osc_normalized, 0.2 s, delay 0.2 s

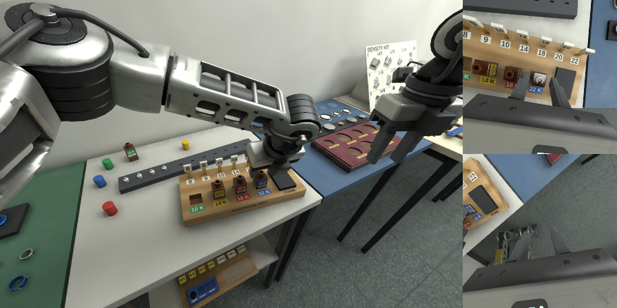R 400 -322 1002, 0 0 -100, 0 -100 0, 40. L 466 -94 907, 39 10 -91, 25 -97 0, 40. Base. Camera 126 -3 1240, 78 -3 -63, -4 -100 0

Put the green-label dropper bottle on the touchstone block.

[0.000, 0.000, 0.000, 0.000, 0.000, 0.000, 0.27, 0.082, 0.215, 0.036, -0.001, -0.002, 0.043, 0.27, 0.000, 0.000, 0.000]
